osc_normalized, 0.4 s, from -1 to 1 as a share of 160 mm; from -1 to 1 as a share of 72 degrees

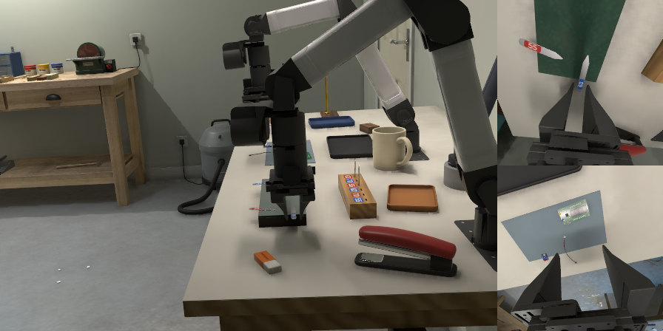R 398 -296 916, -5 3 -100, 6 100 2, 75. L 384 209 832, -1 0 -100, -100 0 1, 22. Camera 392 1105 1184, 7 -96 -27, -100 -6 -7

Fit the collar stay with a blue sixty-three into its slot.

[0.000, 0.000, 0.000, 0.000, 0.000, 0.000, -1.00, -0.002, 0.012, 0.025, -0.127, -0.004, -0.004, 0.42]
